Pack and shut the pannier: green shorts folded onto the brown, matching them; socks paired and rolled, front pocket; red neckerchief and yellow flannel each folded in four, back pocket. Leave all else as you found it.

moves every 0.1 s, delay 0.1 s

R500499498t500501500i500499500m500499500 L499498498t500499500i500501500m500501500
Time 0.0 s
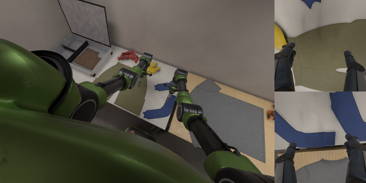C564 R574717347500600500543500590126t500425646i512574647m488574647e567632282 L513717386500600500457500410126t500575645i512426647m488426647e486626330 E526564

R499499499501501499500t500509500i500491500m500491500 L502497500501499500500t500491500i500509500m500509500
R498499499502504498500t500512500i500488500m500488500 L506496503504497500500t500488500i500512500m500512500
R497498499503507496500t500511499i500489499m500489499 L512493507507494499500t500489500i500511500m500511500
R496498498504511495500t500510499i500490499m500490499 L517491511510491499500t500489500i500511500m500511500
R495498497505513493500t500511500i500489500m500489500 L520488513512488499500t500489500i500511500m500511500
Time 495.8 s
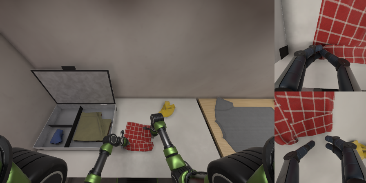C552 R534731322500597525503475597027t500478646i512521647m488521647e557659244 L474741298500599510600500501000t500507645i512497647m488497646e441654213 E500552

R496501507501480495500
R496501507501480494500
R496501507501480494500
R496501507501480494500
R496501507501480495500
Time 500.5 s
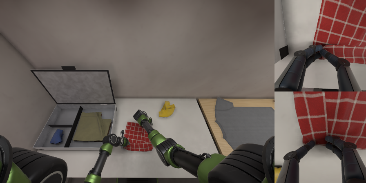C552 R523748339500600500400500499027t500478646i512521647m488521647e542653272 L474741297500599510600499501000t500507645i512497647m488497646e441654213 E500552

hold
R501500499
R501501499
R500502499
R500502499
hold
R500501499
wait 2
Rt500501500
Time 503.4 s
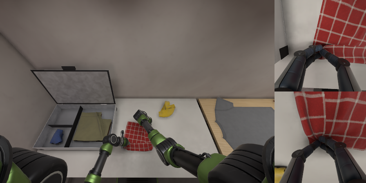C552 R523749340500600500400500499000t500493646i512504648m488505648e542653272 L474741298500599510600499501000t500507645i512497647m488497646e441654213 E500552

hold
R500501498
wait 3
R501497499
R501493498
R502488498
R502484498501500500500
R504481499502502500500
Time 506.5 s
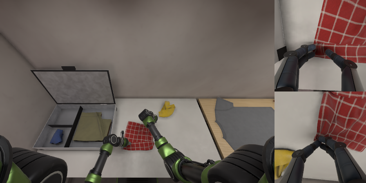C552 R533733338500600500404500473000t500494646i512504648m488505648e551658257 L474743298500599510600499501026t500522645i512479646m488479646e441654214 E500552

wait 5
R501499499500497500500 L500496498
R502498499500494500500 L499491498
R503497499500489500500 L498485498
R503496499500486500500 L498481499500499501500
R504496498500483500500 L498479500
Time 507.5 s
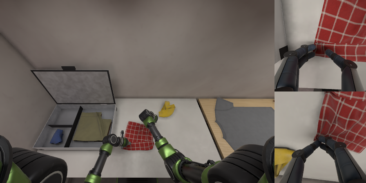C552 R533733338500600500405500468000t500494646i512504648m488505648e552658256 L474741297500599510600499501026t500522645i512479646m488479646e441653213 E500552

R505497498500481500500 L499479502
R506497499501480500500 L499480510500501500500
R507498499501479500500 L500480520
R507498499501479500500 L501481533500502500500
R507498499500479500500 L501483542
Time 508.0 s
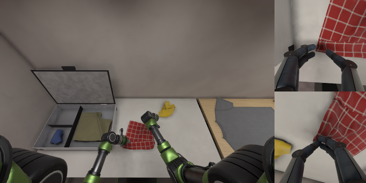C552 R535732338500600500419500442000t500494646i512504648m488505648e555659249 L473732302500599510600500501026t500522645i512479646m488479646e442654215 E500552

R507498499500479500500 L502486548500502501500
R507499499500480500500 L502489550
R507499498501480500500 L503493548499502500500
R506500499501481500500 L503497544498503500500
R506500499501481500500 L505502540497504500500
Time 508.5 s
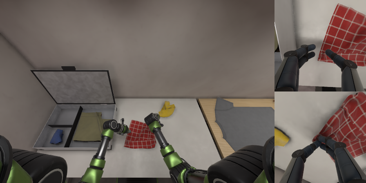C552 R538732337500600500437500423000t500494646i512504648m488505648e557659245 L474727319500600510600501499026t500522645i512479646m488479646e445658229 E500552

R506500499500482500500 L507507539496504500500
R506501499500482500500 L510512539496504500500
R506501499500482501500 L511515538496504500500
R506502499500483501500 L512518535496504501500
R505501499501485500500 L511518531496503500500
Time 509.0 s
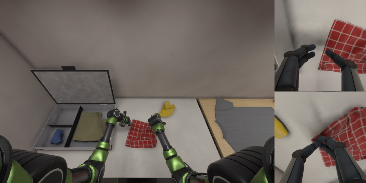C552 R540732337500600500459500409000t500494646i512504648m488505648e558659241 L477731336500600504600500493026t500522645i512479646m488479646e448658250 E500552

R504501499501488500500 L510516524497502500500
R503501498501491500500 L507512517498502500500
L504507509
L502503504
hold
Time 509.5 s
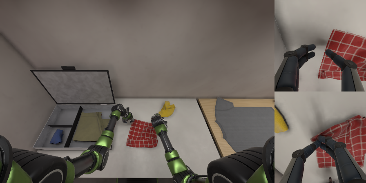C552 R542733337500600500475500403000t500494646i512504648m488505648e559659238 L480737345500600500599500489026t500522645i512479646m488479646e450656266 E500552

hold
hold
L504500502500501500500
L509500505500502500500
L516502509501504500500
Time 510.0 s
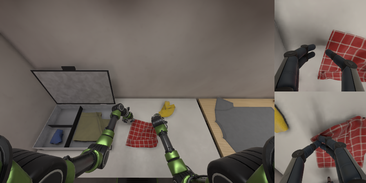C552 R542733337500600501475500403000t500494646i512504648m488505648e559659238 L481737346500600500599500489026t500522645i512479646m488479646e450656266 E500552

L521503511501506500500
L524505513501507500500
L524508514500507499500
L524511514500507499500
L522514514500507499500
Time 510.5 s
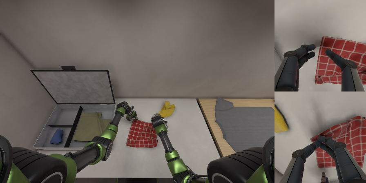C552 R542733337500600501475500403000t500494646i512504648m488505648e559659238 L490740351500600500598500480026t500522645i512479646m488479646e454653275 E500552

L518517511500506500500
L512518507
L506516503500502500500
L502513500
L500508499
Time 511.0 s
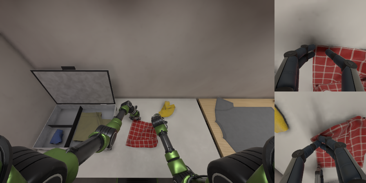C552 R542733337500600501475500403000t500494646i512504648m488505648e559659237 L495747355500600500597500474026t500522645i512479646m488479646e459646289 E500552

hold
hold
L500499499
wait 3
L500500499
L500501499
hold
L499501499
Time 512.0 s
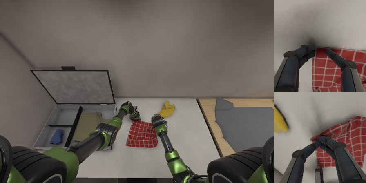C552 R542733337500600501475500403000t500494646i512504648m488505648e559659238 L496749355500600500597500474026t500522645i512479646m488479646e460645290 E500552

L499501499
L499501499
hold
L500500499
hold
hold
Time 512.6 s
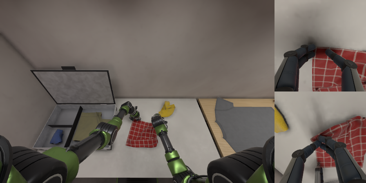C552 R542733337500600501475500403000t500494646i512504648m488505648e559659238 L496749355500600500597500474026t500522645i512479646m488479646e460645291 E500552

Lt500496500i500504500m500504500
hold
Lt500496500i500504500m500504500
L499501499t500496500i500504500m500504500
Lt500496500i500504500m500504500
Lt500496500i500504500m500504500
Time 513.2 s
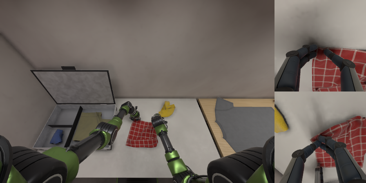C552 R542733337499600501475500403000t500494646i512504648m488505648e559659238 L496749355500600500597500474015t500517645i512485646m488484646e460644291 E500552

Lt500496500i500504500m500504500
L500500498i500504500m500504500
Lt500497500i500504500m500504500
Lt500497500i500504500m500504500
Lt500497501i500504500m500504500
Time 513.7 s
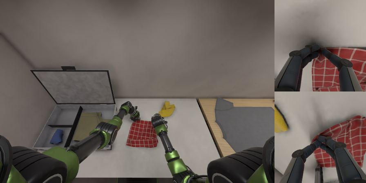C552 R542733337500600501475500403000t500494646i512504648m488505648e559659238 L496749355500600500597500474004t500511645i512490646m488490646e460644291 E500552

L499501499t500497501i500505500m500504501
Lt500496500i500505500m500504500
L499501499t500495500i500505500m500505500
Lt500500499i500506500m500506500
L499500498t500501500i500506499
